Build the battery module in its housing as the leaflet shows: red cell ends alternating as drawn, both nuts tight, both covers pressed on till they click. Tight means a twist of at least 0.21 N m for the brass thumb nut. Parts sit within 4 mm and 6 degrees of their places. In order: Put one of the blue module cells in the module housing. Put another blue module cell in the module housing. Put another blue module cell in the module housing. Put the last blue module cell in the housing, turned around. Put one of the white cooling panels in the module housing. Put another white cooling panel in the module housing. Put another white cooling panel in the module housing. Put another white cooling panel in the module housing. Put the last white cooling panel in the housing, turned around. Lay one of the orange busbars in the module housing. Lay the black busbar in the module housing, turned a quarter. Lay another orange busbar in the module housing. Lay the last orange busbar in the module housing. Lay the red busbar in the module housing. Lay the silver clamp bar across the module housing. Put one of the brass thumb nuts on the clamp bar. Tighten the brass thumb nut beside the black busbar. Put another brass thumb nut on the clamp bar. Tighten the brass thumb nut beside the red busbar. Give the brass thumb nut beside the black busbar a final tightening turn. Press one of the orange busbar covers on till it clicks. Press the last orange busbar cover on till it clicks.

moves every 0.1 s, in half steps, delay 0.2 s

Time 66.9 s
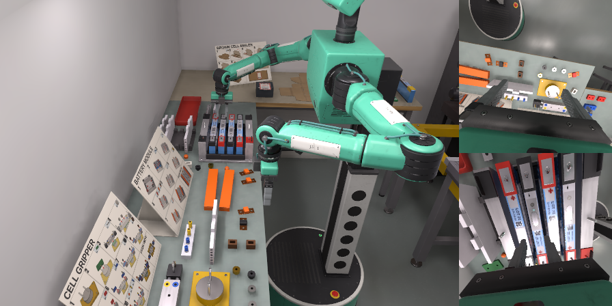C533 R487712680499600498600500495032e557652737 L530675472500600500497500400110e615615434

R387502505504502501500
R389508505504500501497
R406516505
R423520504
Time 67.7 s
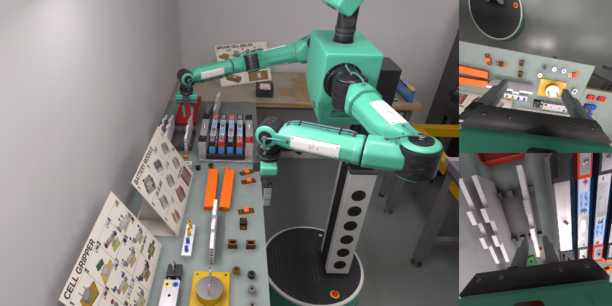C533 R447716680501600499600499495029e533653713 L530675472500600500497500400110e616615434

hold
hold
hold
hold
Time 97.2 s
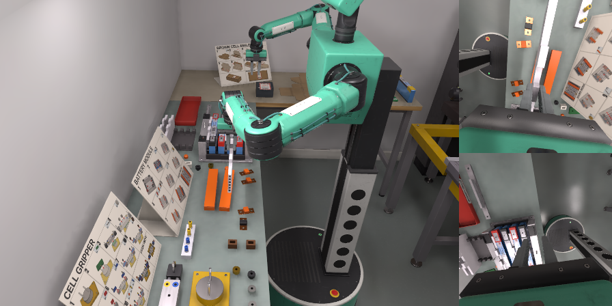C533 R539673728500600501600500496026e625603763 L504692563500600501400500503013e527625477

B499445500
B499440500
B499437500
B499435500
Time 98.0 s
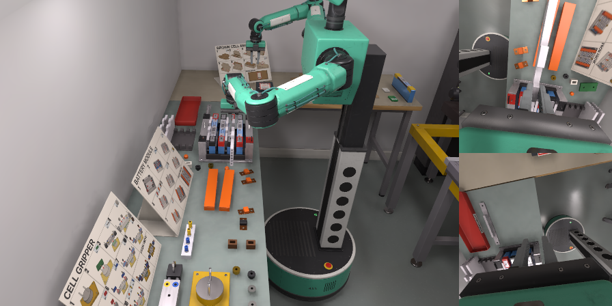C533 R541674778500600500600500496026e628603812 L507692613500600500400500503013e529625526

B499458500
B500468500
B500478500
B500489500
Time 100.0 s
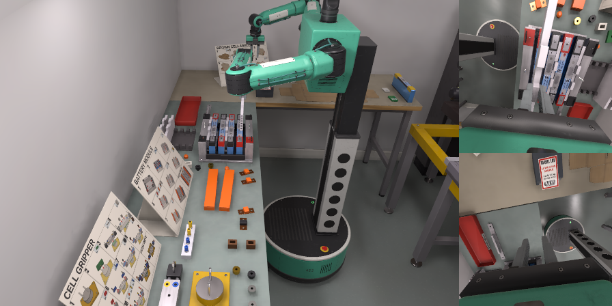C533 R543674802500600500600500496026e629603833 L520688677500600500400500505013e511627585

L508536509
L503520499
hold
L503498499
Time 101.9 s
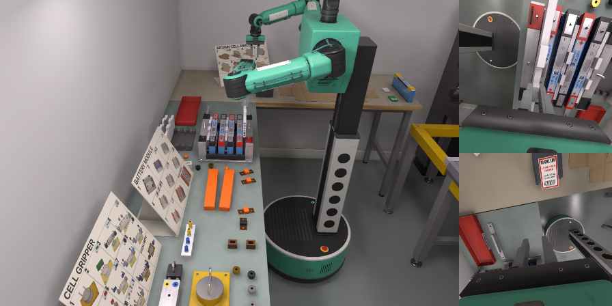C533 R543674801500600500600500496026e629603833 L523706686500600499400500503013e511637595

L503498497
hold
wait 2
L501502498
L501506498502500501500
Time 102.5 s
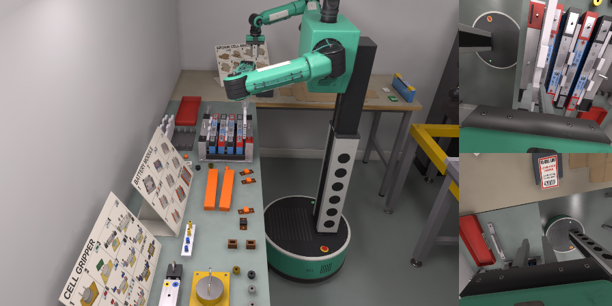C533 R543674801500600500600500496026e629603833 L524706685500600499400500503013e511638595

L503506499
L503506497
L503506497
L501508496
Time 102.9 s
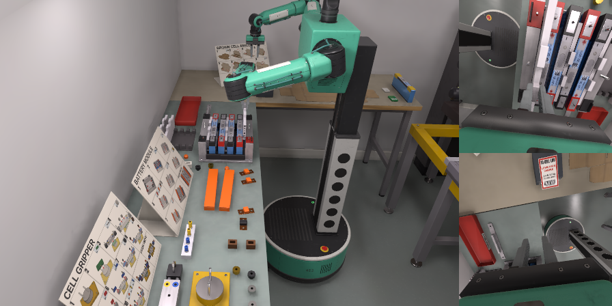C533 R543674801500600500600500496026e629603833 L524708686499600500400499503013e511639595

L501508498
L503508499
L503506499
L503506497
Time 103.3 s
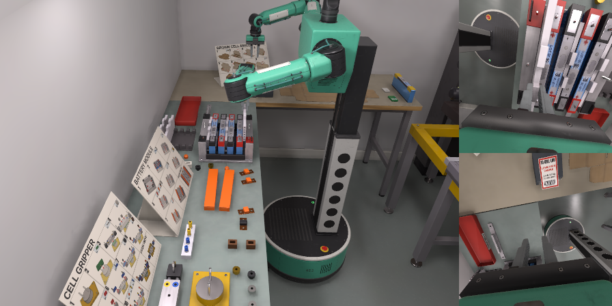C533 R543674801500600500600500496026e629603833 L523710686500600500400500503013e512640595

hold
hold
hold
L501512498
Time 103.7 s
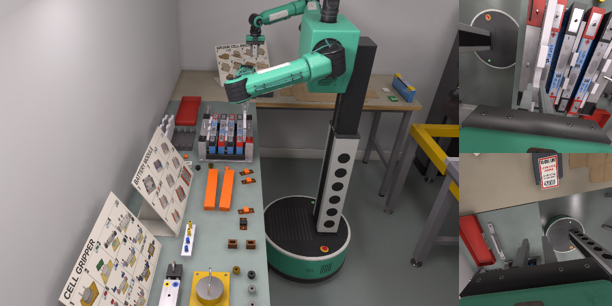C533 R543674801500600500600500496026e629603833 L524712685499600500400499503013e512641595

L501528498
L503540499
L503544499
L503546497e506522506
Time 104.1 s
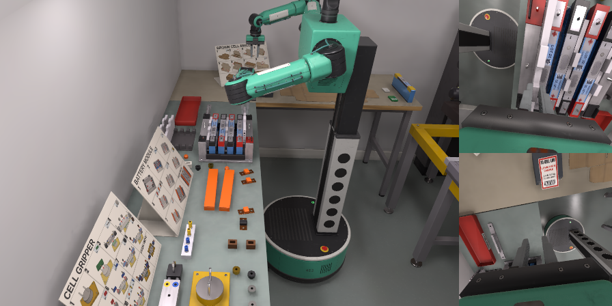C533 R543674801500600500600500496026e629603833 L524717686499600500400499503013e513644595

L503542497e504516506
L503538499
L503534499
L501524498
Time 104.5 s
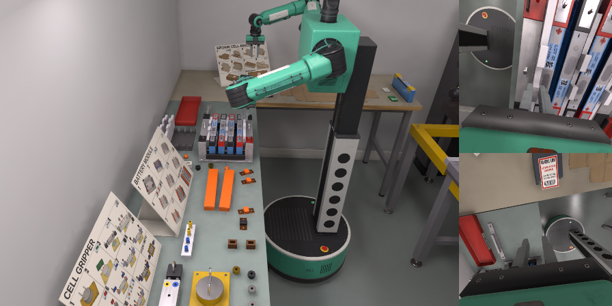C533 R543674801500600500600500496026e629603833 L524727685499600500400499503013e514648596

L503516497
L503510497
L503510499
hold
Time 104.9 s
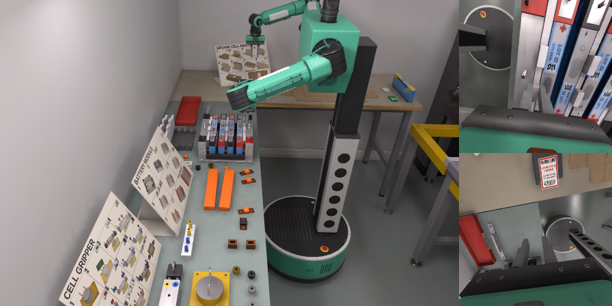C533 R543674801500600500600500496026e629603833 L524732685499600500400499503013e515651597

hold
hold
L501498498
hold
hold
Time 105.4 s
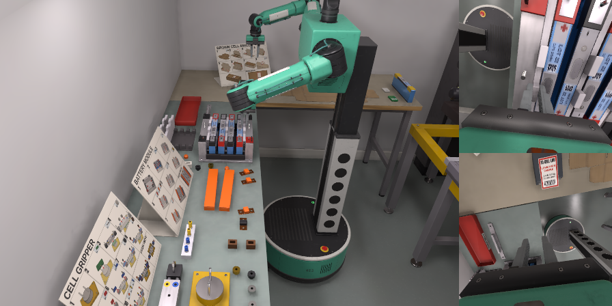C533 R543674801500600500600500496026e629603833 L524732685499600500400499503013e515651597

hold
L503498499500500500514
L503500497500500500513
L503502497
hold
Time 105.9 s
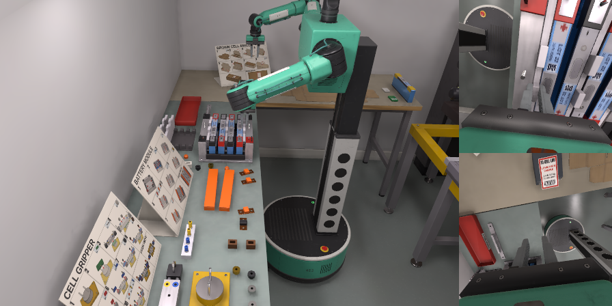C533 R543674801500600500600500496026e629603833 L524732686500600500400500503026e515651597

L501500498
hold
L503496499
L503478499
L501454498
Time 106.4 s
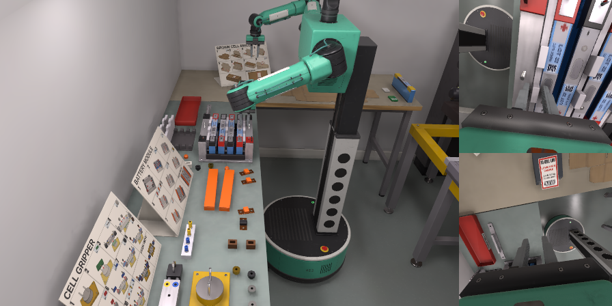C533 R543674801500600500600500496026e629603833 L523732685500600500400500503026e515651597

L484434497
L462424494
L433438493
L408464493
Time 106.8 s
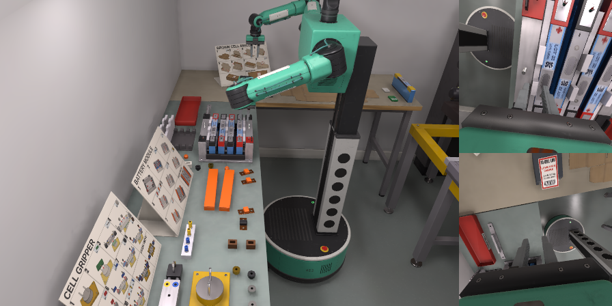C533 R543674801500600500600500496026e629603833 L521722685500600500400500503026e513645595

L403482493e494476500
L411492494e494482504
L432496495e496488505
L449498496
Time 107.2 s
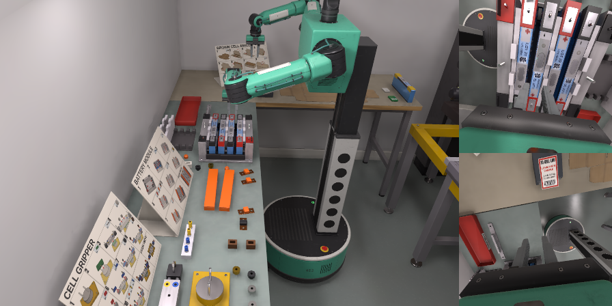C533 R543674801500600500600500496026e629603833 L505715684500600500400500503026e512640594

L465498497
L480498496
L489498496
L491500497
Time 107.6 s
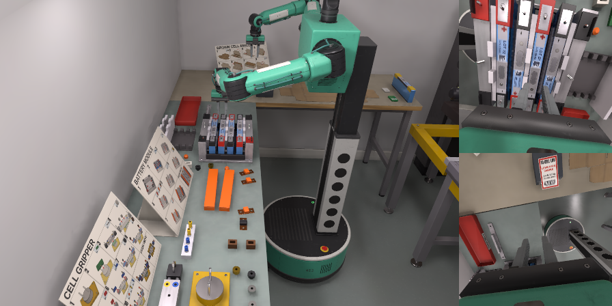C533 R543674801500600500600500496026e629603833 L492715683500600500400500503026e511639595

L494500498
hold
hold
hold
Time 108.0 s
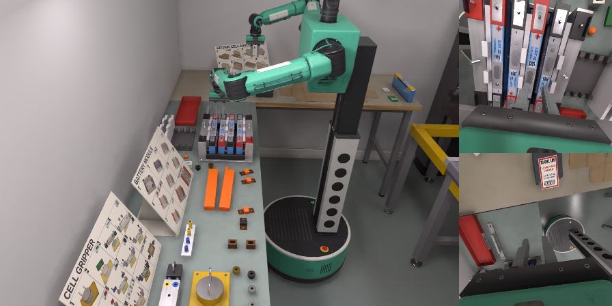C533 R543674801500600500600500496026e629603833 L490715683500600500400500503026e511639595

B505498500
B516495500
B529491500
L493504502501500498500 B539487499
B546484499
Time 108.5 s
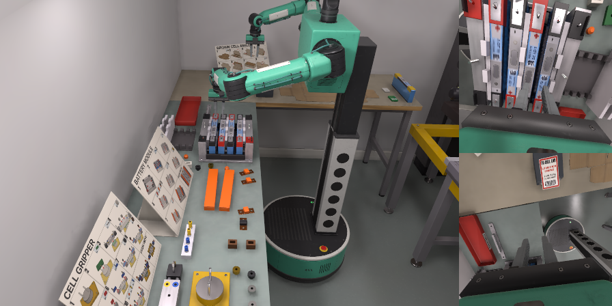C533 R540673802499600500600501496026e622603835 L487714684499600500400499503026e505639598

L498500499 B549484500
B549484500
B544485499
B535488499
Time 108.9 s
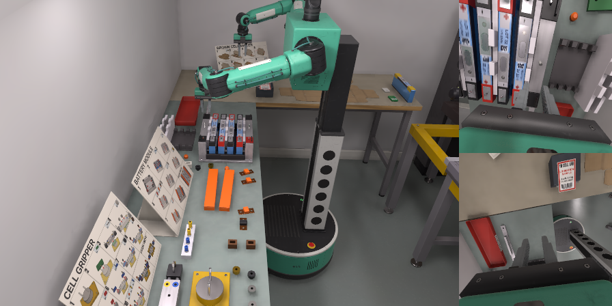C533 R518674811500600500600500496026e603603843 L466715693500600500400500503026e485639605

B523493500
B511497500
hold
hold
